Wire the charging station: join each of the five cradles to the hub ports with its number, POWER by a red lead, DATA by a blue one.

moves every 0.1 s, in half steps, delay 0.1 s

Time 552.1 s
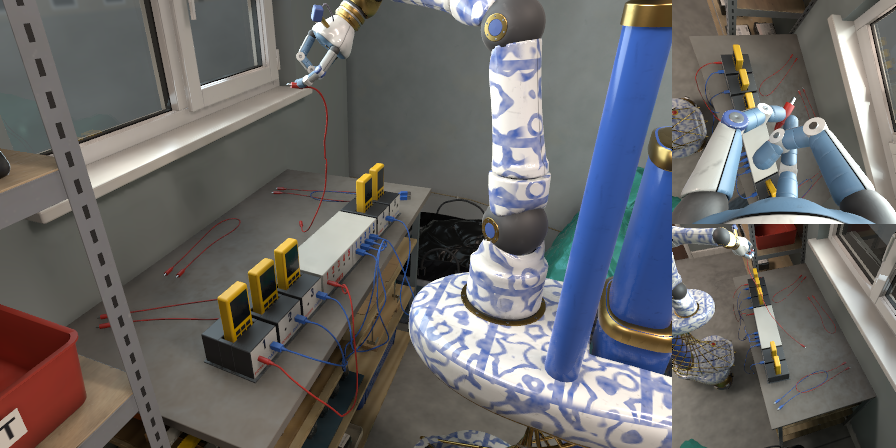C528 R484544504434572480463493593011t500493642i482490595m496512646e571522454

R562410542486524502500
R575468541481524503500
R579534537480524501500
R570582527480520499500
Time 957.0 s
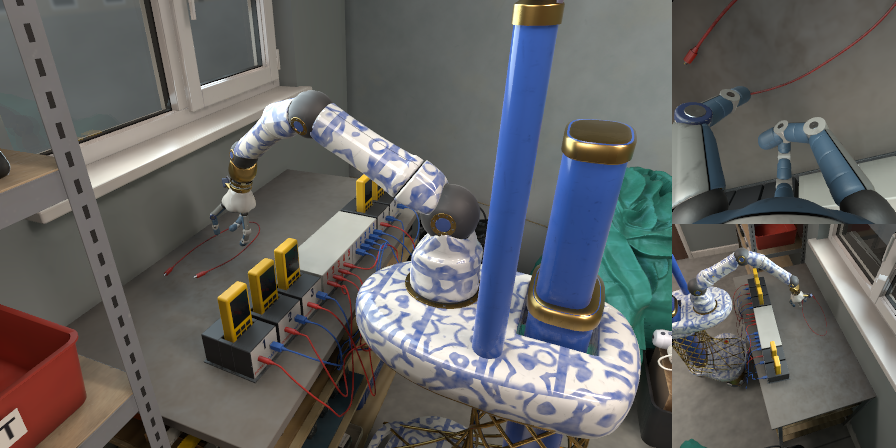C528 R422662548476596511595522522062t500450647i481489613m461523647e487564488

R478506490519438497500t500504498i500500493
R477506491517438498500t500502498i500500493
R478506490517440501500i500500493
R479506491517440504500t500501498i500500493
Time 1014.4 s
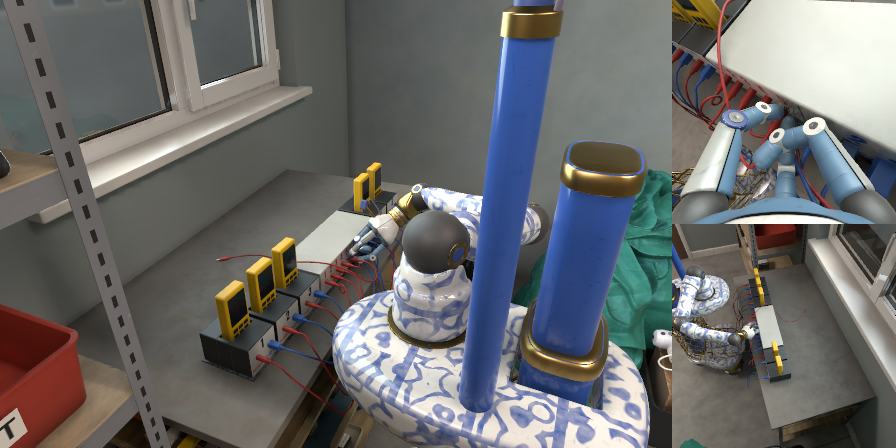C528 R507674529422557473520564574012t500491644i482490595m493509647e601626480

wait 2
R493504504504496505500
R493504504505492509500
R493504504
hold
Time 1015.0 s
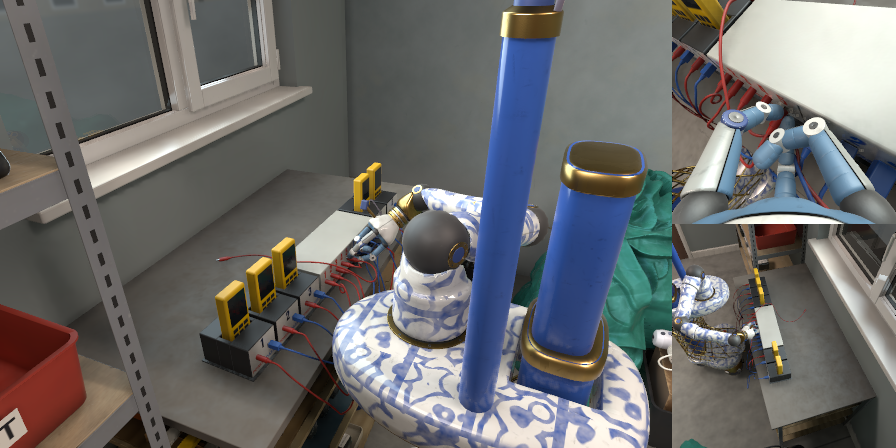C528 R507674529421555471515563576012t500491644i482490595m493509647e601628480

R493504504501498502500
hold
hold
R491504502499504498500
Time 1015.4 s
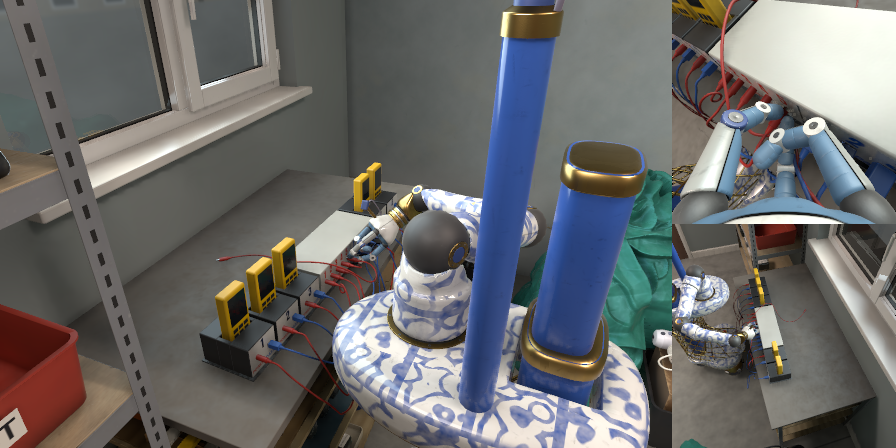C528 R507674529421554470514563577012t500490644i482490595m493508647e600628481

R490504503499506496500
R490504503
hold
hold
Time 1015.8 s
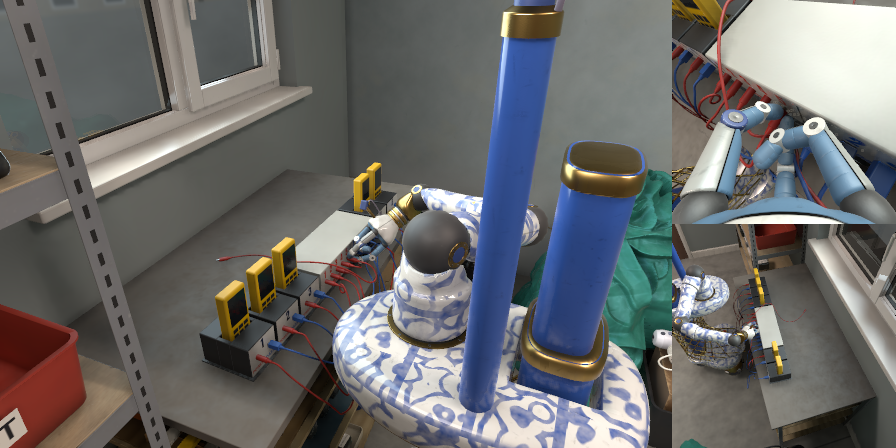C528 R507674529422556472518563576012t500490644i482490595m493508647e601627481

hold
hold
R493504504501504504500
R491504505502508506500
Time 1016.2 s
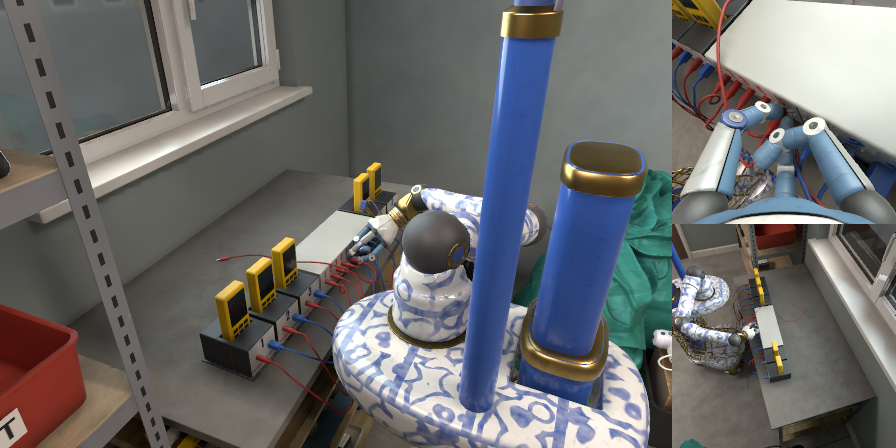C528 R506674529421555473518563576012t500490644i482490595m493508647e601628480

R493504504504508507500e507512486
R493506504505508509500e508508488
R493504504504506507500e505504493
hold
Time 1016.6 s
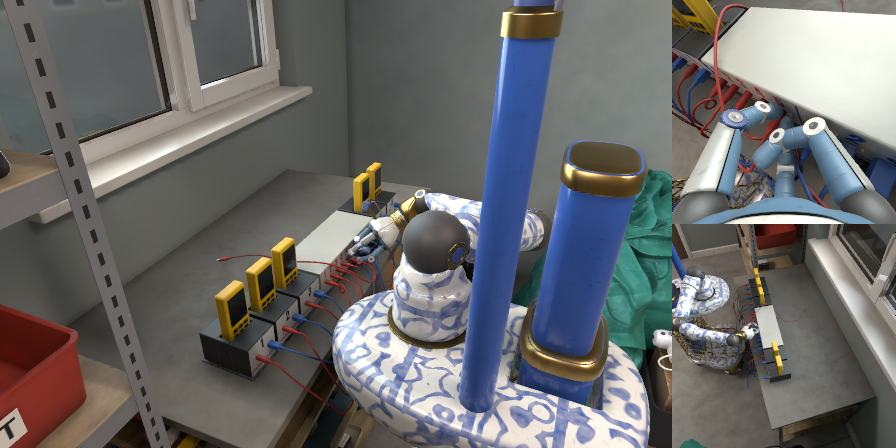C528 R506674529417552479519562576012t500490644i482490595m493508646e603629477

hold
hold
hold
hold
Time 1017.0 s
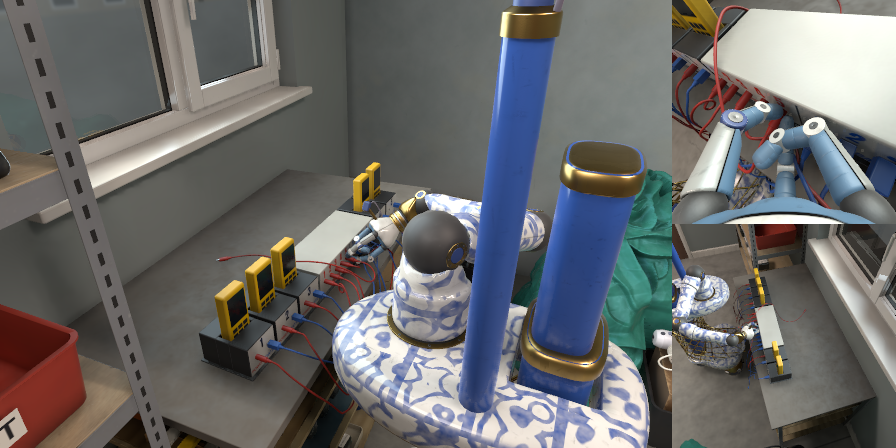C528 R506674530417552479519562576012t500490644i482490595m493508646e603629477

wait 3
R494504502
hold
R494504502
hold
hold
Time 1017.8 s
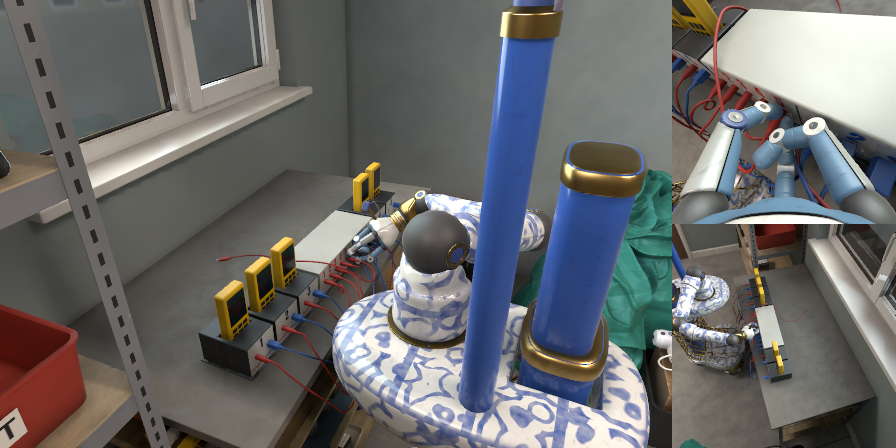C528 R505674530417551479519562576012t500490644i482490595m493508646e603629477

hold
R497504500
R499502498499502498500
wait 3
Rt500492500m495502500
Rt500488499m492505500
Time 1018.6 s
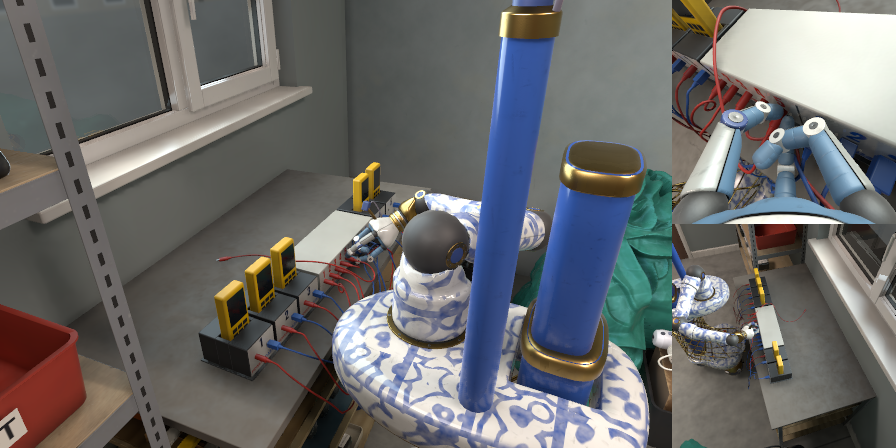C528 R505674530417552479520562576012t500490644i482490595m493508646e603628477

Rt500487500m490503499
Rt500487500m490501499
R500502500t500487499m495500501
Rt500486499m499500502
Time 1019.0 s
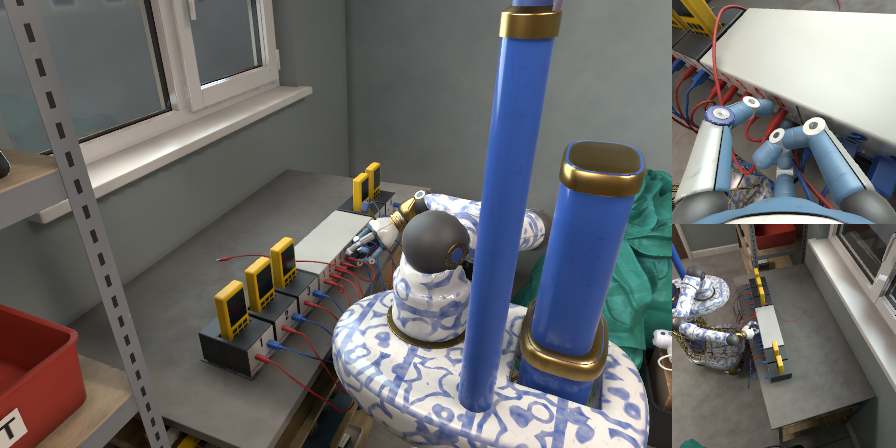C528 R505674530417552479520562576027t500475643i482490595m484509645e603628477

Rt500488499m502500502
Rt500494499
Rm501500500
hold
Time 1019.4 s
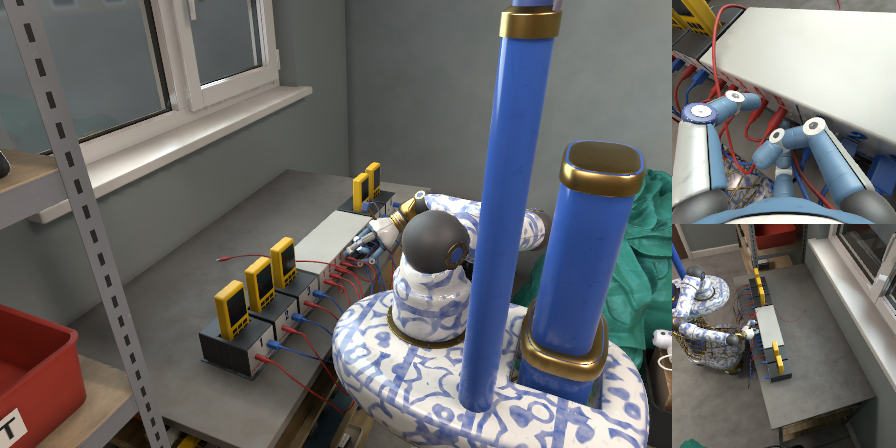C528 R506674530417552479520562576035t500462642i482490595m485508647e603628477

hold
R511492501
R525484502
R541474505
R553468507
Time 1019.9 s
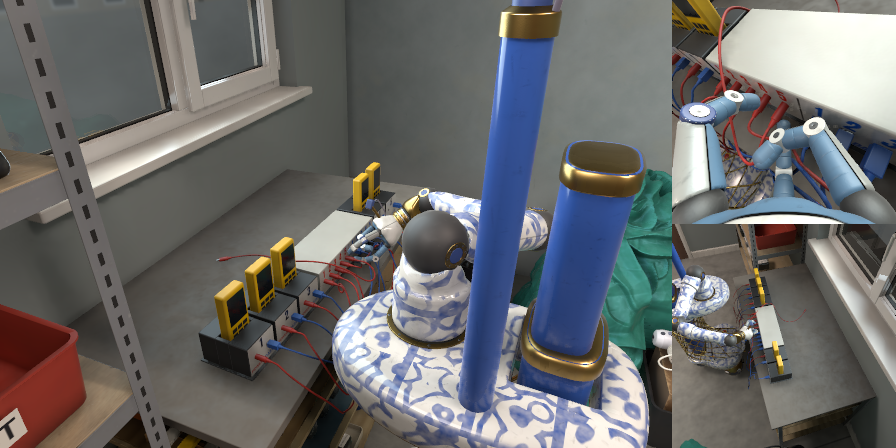C528 R511671530417552479520562576035t500462642i482490595m485508647e605627475

R567458511t500501500
R574448513
R578442514
R574442516
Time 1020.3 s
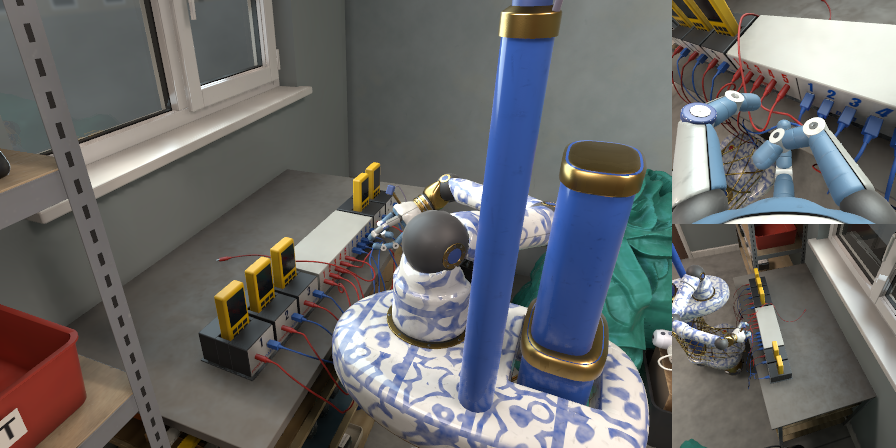C528 R526660533417552480520562576034t500463642i482490595m485509647e610621471

R557450514
R539462509
R520478504
hold
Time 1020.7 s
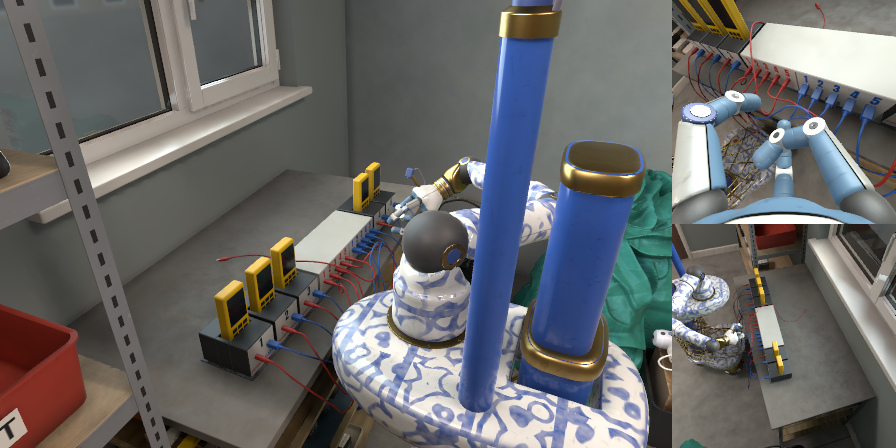C528 R536652535417552480520562576034t500463642i482490595m485509647e611616470

hold
hold
hold
R473496497503496497500
R442494494506492495500
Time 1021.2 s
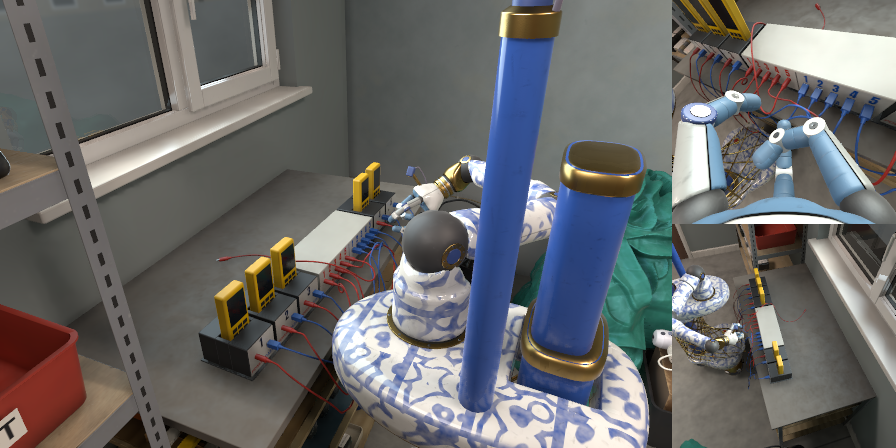C528 R535652535417552479520562576034t500463642i482490595m485509647e611616471

R411492489512488492500
R390488486515486490500
R376488485516484491500
R371490485516484491500
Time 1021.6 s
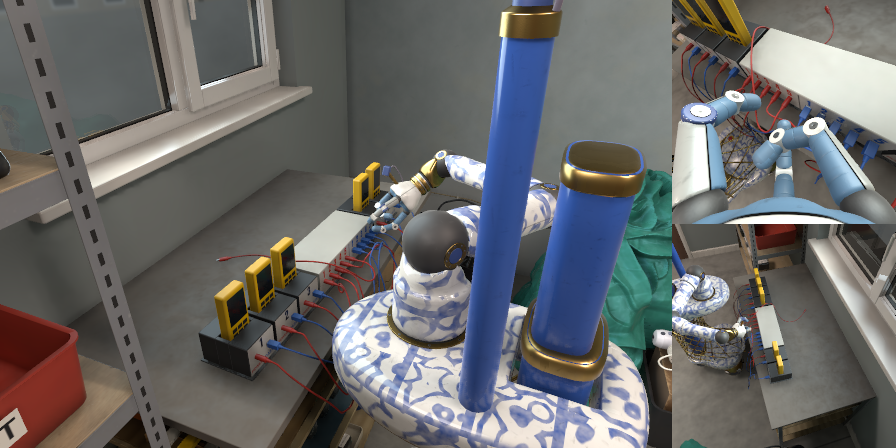C528 R515650532423559476516554583034t500463642i482490595m485509647e605611480

R368492482519484492500
R368494482519482492500
R368496482520484493500
R368500482522484495500
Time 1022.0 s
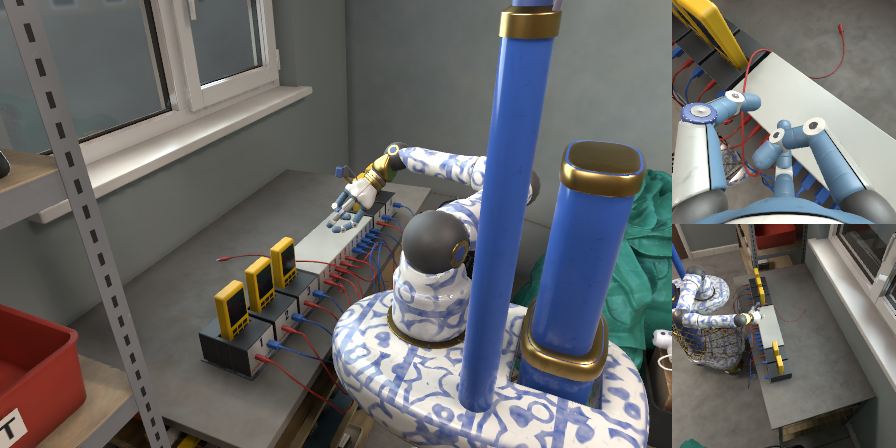C528 R487649529431568475507541591034t500463642i482490595m485509647e590605494

R368504479520484496500
R368508479520484496500
R370512475521484497500
R373518469521486497500
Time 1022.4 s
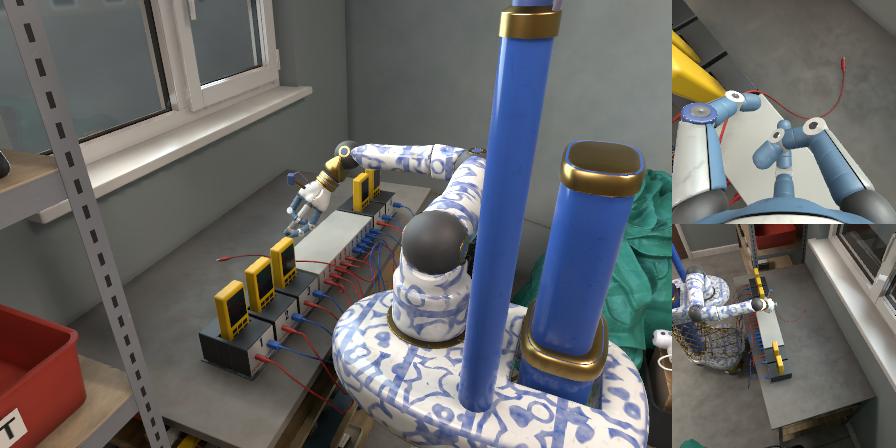C528 R458650524437574477496527596034t500463642i482490595m485509647e569600506

R375526465523486499500
R377530464524486500500
R377534461523486502500
R378538460523486502500
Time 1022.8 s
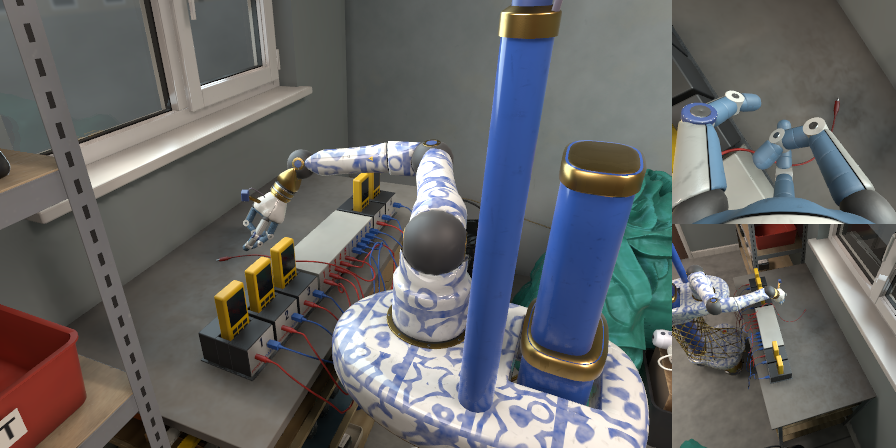C528 R431656517440578482485511598034t500463642i482490595m485509647e544598511

R381540460523486502500
R385538462524486503500
R403534467520488504500
R423528474514492504500
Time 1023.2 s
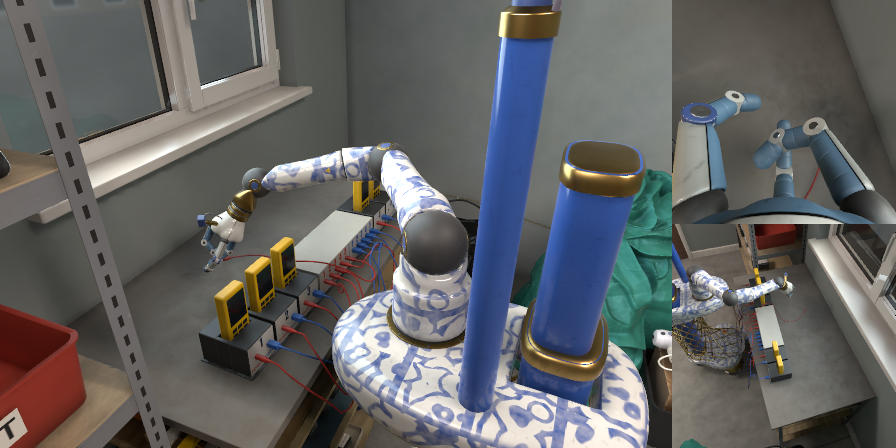C528 R406664509441580488474495596034t500463642i482490595m485509647e521600509

R442520481511494504500
R460514487510496502500
R479508494
hold
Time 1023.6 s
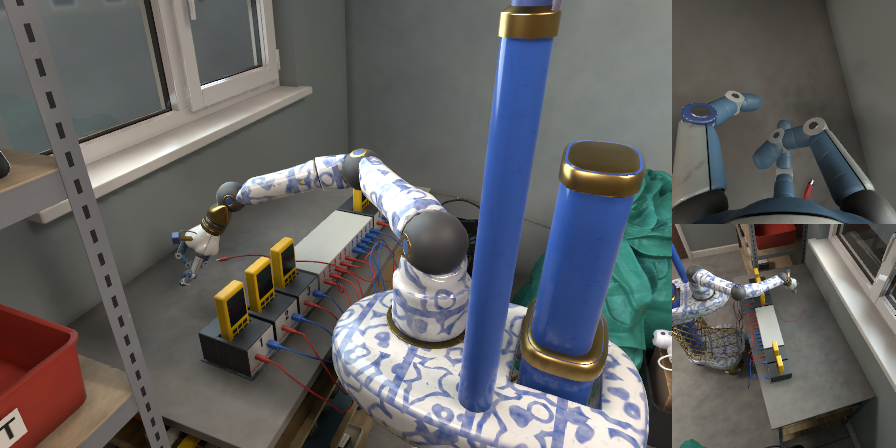C528 R395668505440579491470488594034t500463642i482490595m485509647e511602506

hold
hold
B500498500
B500490500
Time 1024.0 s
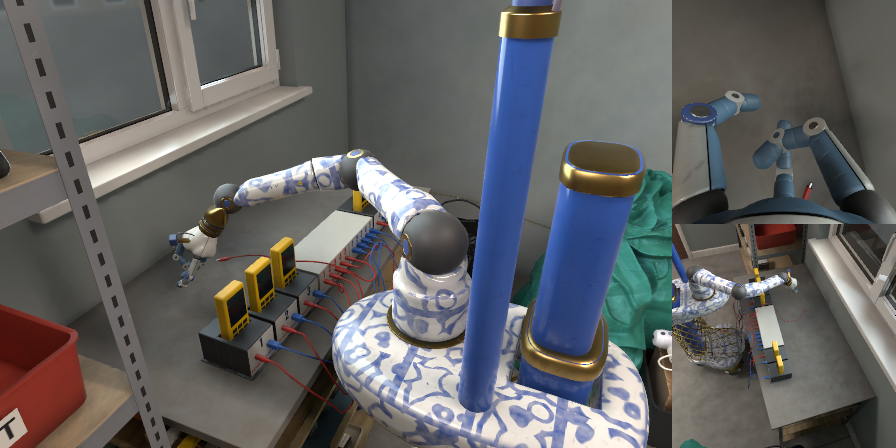C528 R394668505440579491470488595034t500463642i482490595m485509647e511602506

B500480500
B501470500
B501461500
B501454500
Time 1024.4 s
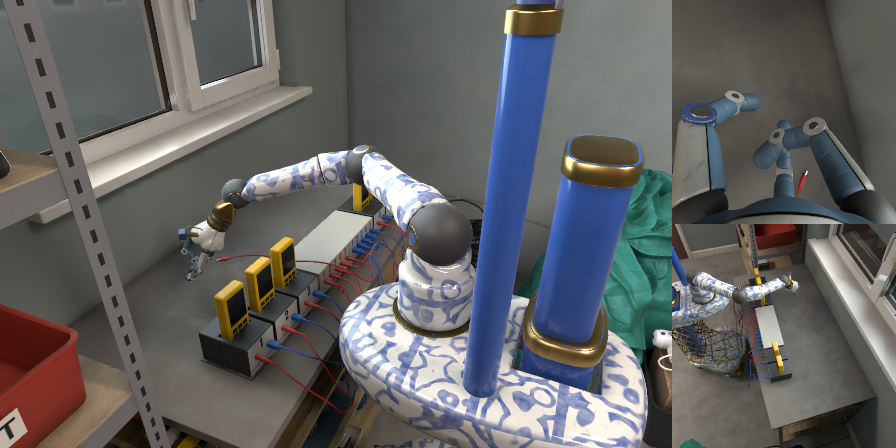C528 R400668516440579491470487595034t500463642i482490595m485509647e517602517

B501450500
B501448500
B501447500
B501449500
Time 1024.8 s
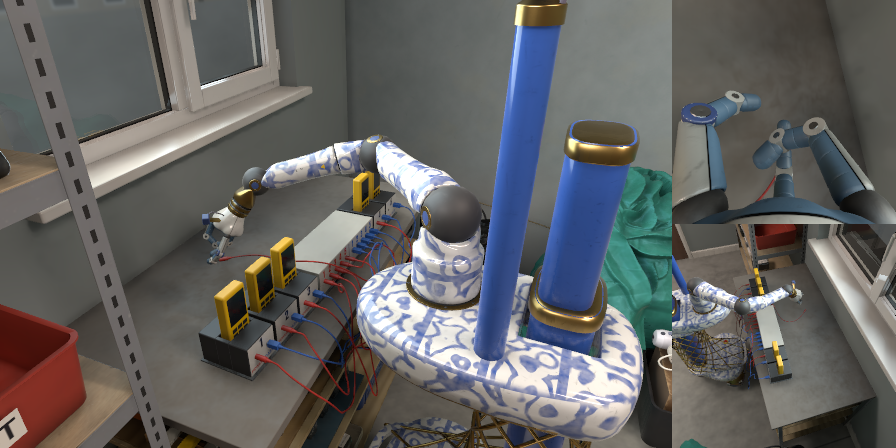C528 R410668537440579491470488595034t500463642i482490595m485509647e527602537

B501453500
B500459501
B500467501
B500477500
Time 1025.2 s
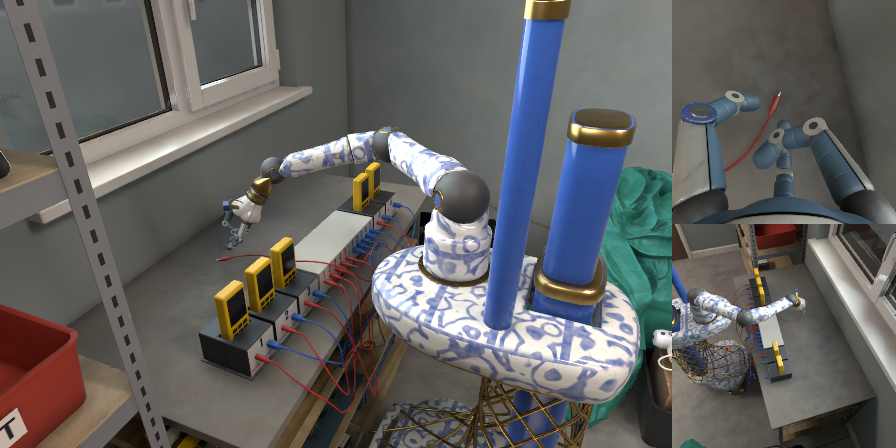C528 R418668553440579491470488595034t500463642i482490595m485509647e535602554

B501487499
hold
hold
hold
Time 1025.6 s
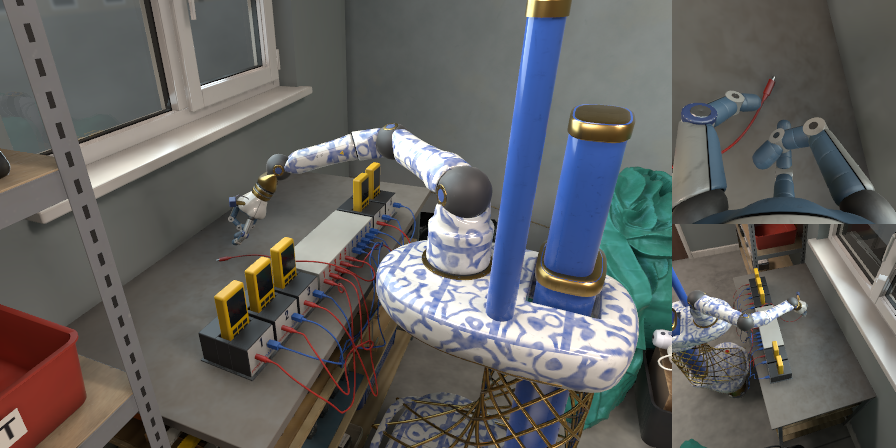C528 R419668556440579491470488595034t500463642i482490595m485509647e536602557

hold
hold
hold
Rm506496500
Rm511493498
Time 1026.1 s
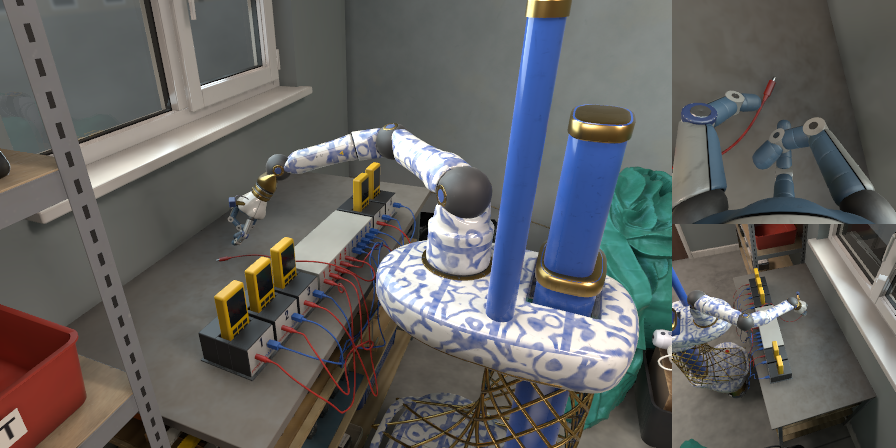C528 R419668556440579491470488595034t500463642i482490595m486508647e536602557

hold
hold
hold
hold
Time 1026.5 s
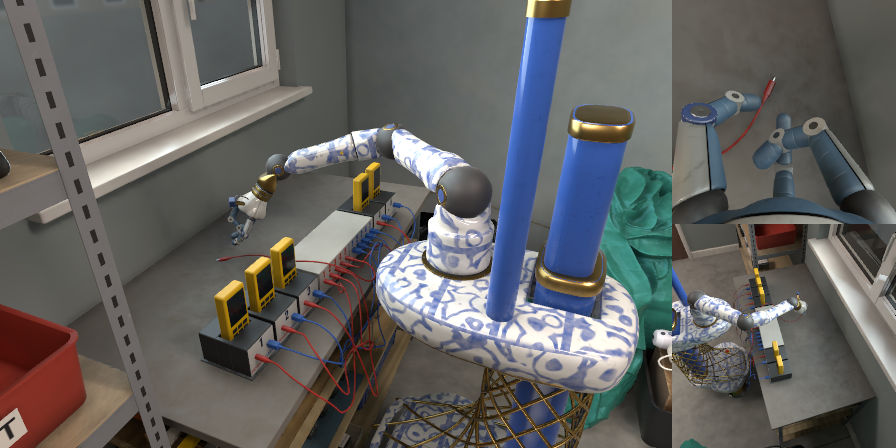C528 R419668556440579491470488595026t500463642i482490595m496502645e536602557

hold
Rt500499500
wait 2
R488514495
R474530488
R466540485500498500500
R467542486
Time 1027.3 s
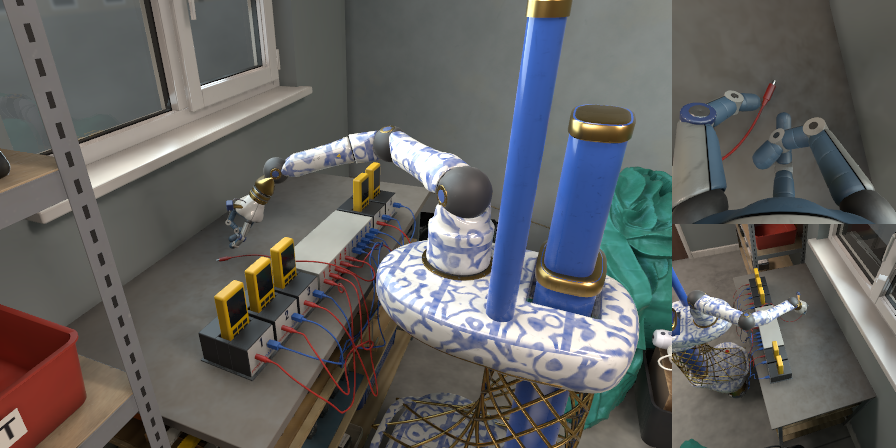C528 R415673554440579491469488594026t500462642i482490595m496502645e531606555

R477538491
R489532496
R496524498
R500518500
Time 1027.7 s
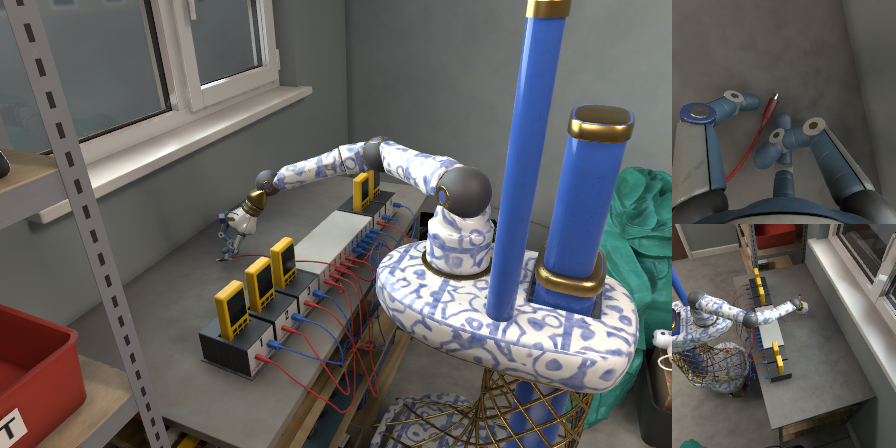C528 R411681553440579490469488594026t500462642i482490595m496502645e527610553

R500512500
R500508500
hold
Rt500502498
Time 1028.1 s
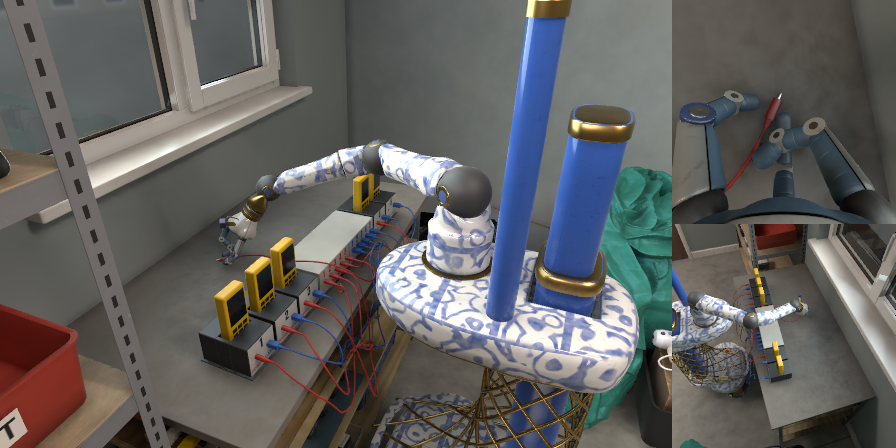C528 R411683553440579490469488594026t500462642i482490595m496502645e527611552

hold
R501502502t500502498
Rm500501500
Rm500501499
Rm499502500
Rm499501500
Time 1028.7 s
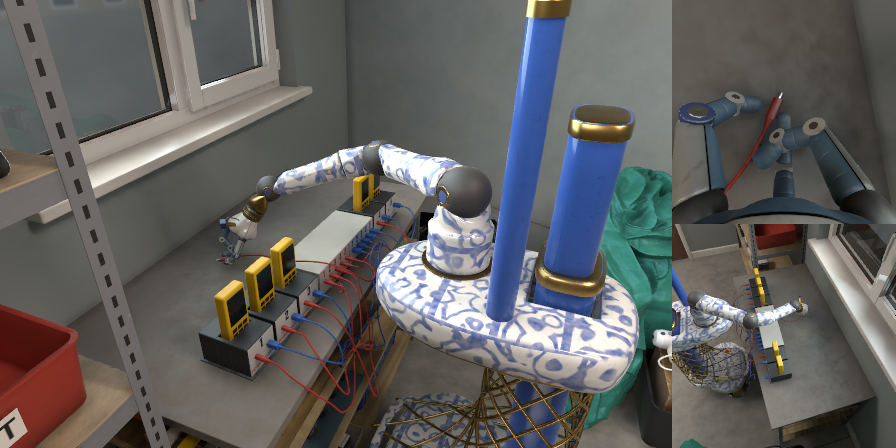C528 R411683553440579491469488594025t500465639i482490595m497503644e527611552

hold
R500498500m500499501
hold
Rm500499500
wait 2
Rt500496501
Rt500495502
hold
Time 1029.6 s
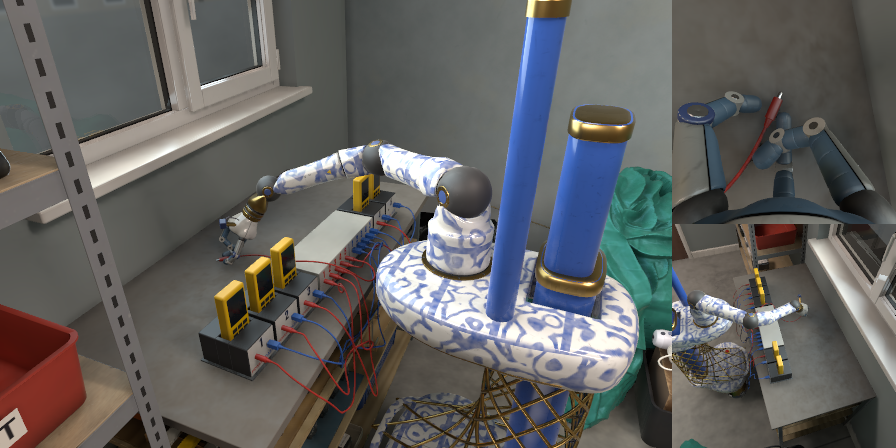C528 R411683553440579491469488594026t500461640i482490595m496502644e527611552

hold
Rt500499500
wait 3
Rt500499500
hold
hold
Rt500512499
Rt500514499
hold
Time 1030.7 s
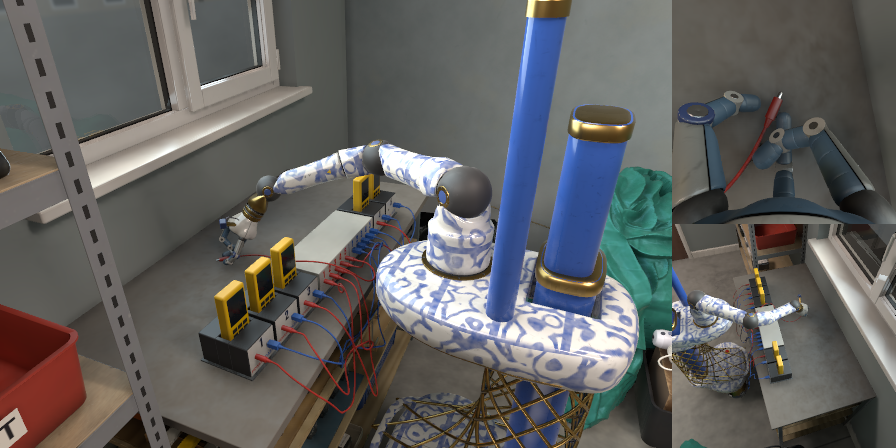C528 R411683553440579491469488594021t500470640i482490595m496502644e527611552

hold
hold
hold
hold
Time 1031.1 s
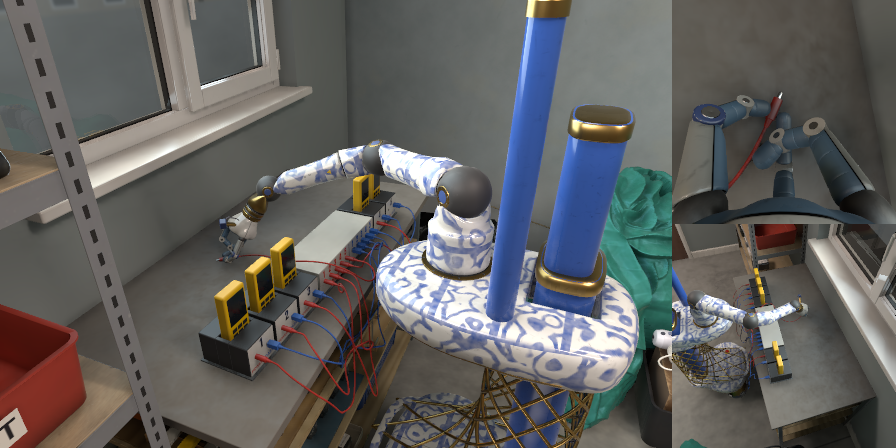C528 R411683553440579491469488594018t500475639i482490595m496502644e527611552

hold
hold
Rt500514502
hold
Rt500515500
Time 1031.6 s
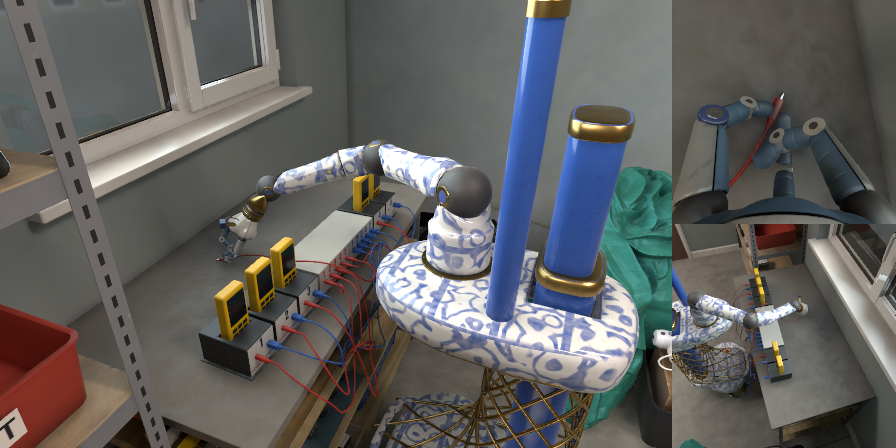C528 R411683553440579491469488594013t500483642i482490595m496504645e527611552

Rt500519496
Rt500522491m501493498
R500502500t500524486m502487496
Rt500523486m505480493
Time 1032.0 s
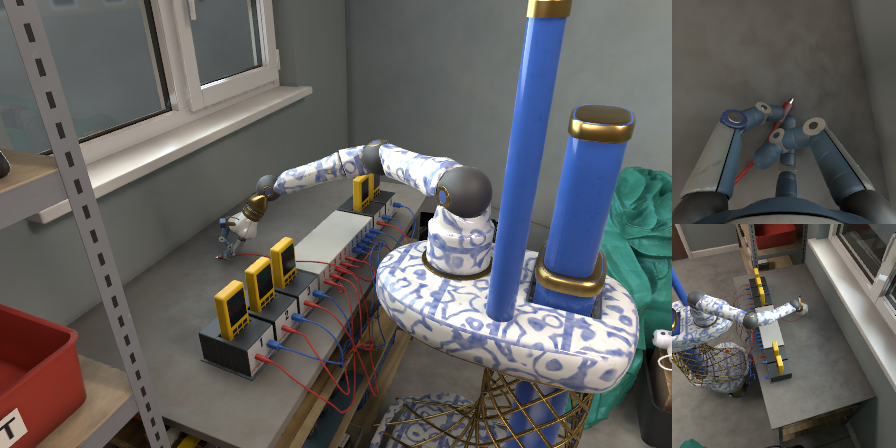C528 R411683553440579491469488594011t500493642i482490595m495512646e527611552

Rt500520487m509478490
Rt500517489m510477489
hold
hold
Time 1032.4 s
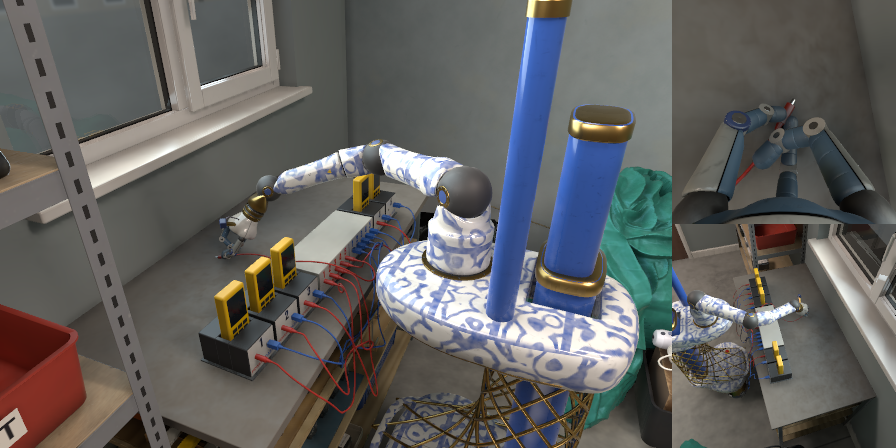C528 R411683553440579491469487594011t500494643i482490595m495513647e527611552

R504482502
R510460502
R513446502
R514444501
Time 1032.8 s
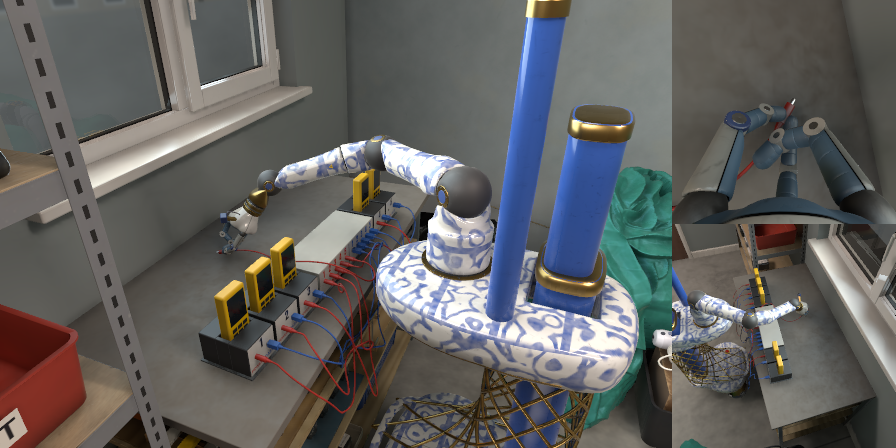C528 R413676553440579491469487594011t500494643i482490595m495513647e529606554

R511452501
R508464501
R503482500500498500500
R501494502
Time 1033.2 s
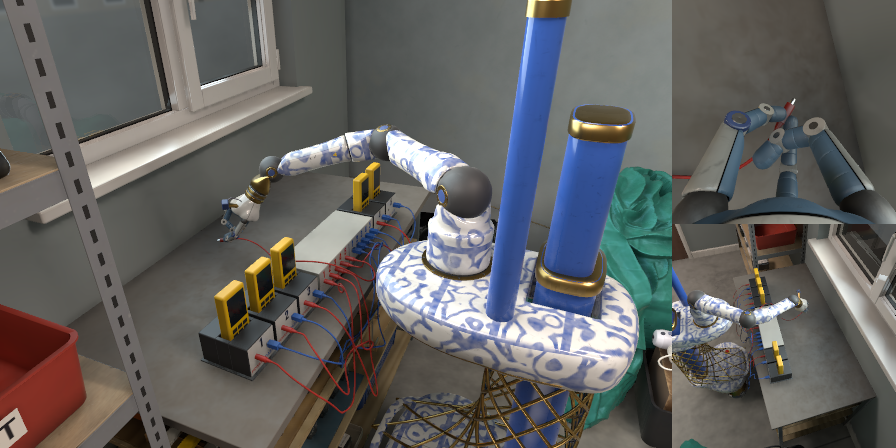C528 R415668553440579491469487594011t500494643i482490595m495513647e532602555

hold
hold
R512478492500502500500
R525452483499506498500
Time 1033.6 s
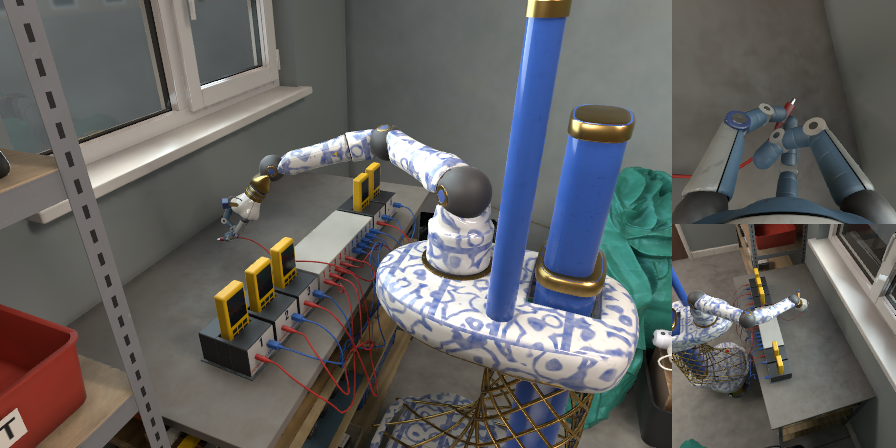C528 R416666553440579491469487594011t500494643i482490595m495513647e533600555

R540426473496508498500
R549410465496510498500
R557398465494510500500e557424501
R561394463494510500500
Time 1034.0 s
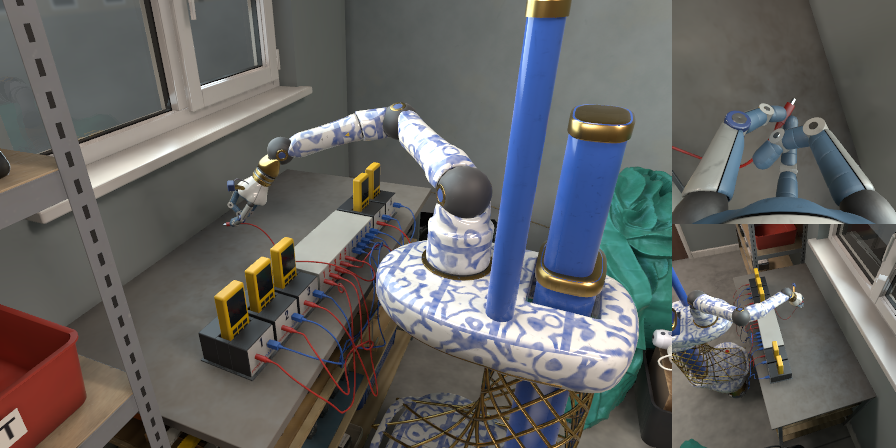C528 R426648546439579494476490597011t500494643i482490595m495513647e544584556

R562392465496510501500
R562392465497510503500
R565394468495510504500
R567394474497512505500
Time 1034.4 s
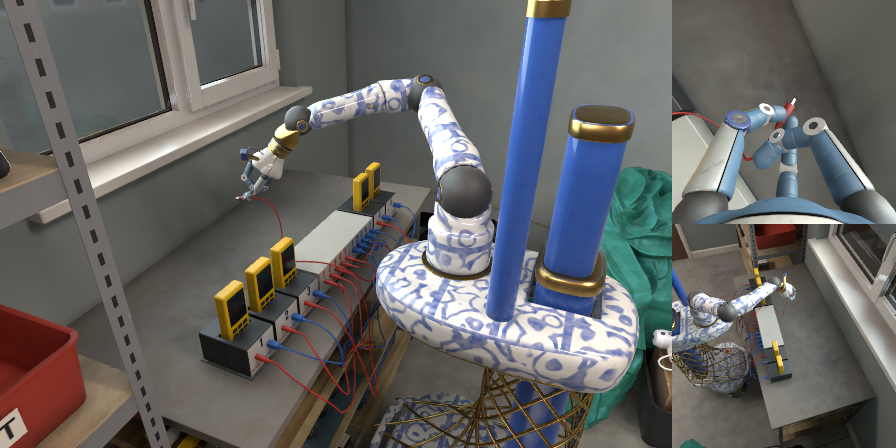C528 R440625539437578497485491598011t500494643i482490595m495513647e559566552

R572394483498512507500
R577396489498510507500
R584402502497510505500
R587406515495510504500
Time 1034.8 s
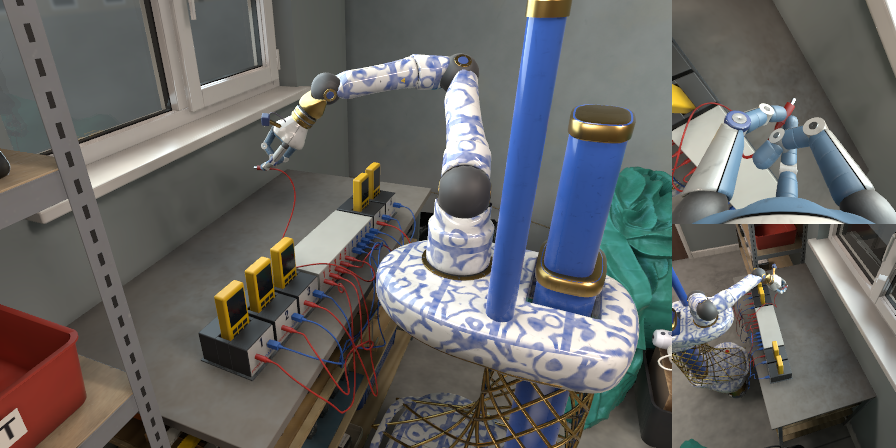C528 R457603537433574503494492600011t500494643i482490595m495513647e579556545

R590414528495510504500
R592420540495510504500
R594426548495510504500
R597430554497510503500
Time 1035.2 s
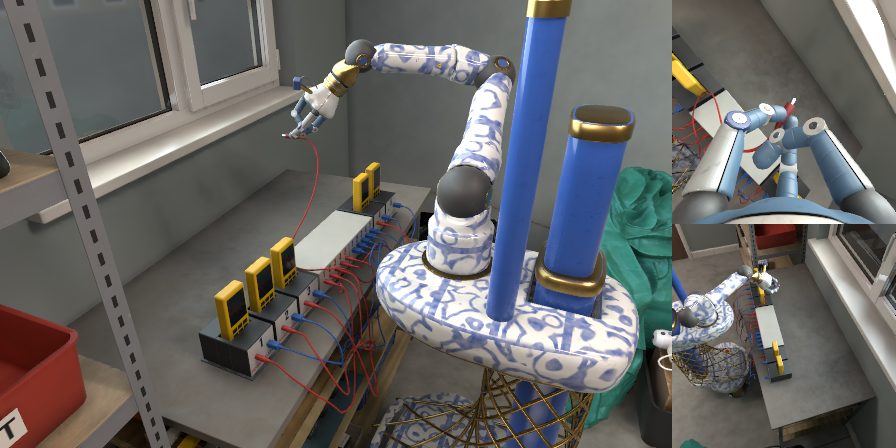C528 R476586544431572506503495600011t500494643i482490595m495513647e599560540

R598436558497510503500
R597440561495510504500
R599444563495512504500
R599448566497512503500
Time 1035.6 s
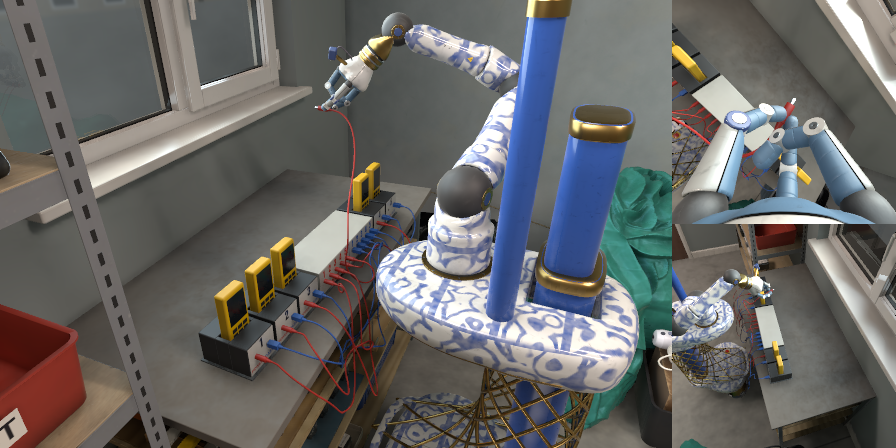C528 R497573557430571510511497599011t500494643i482490595m495513647e612567536

R601456569497510503500
R604462572495510504500e536520480
R605466573495512504500
R602470573497512503500
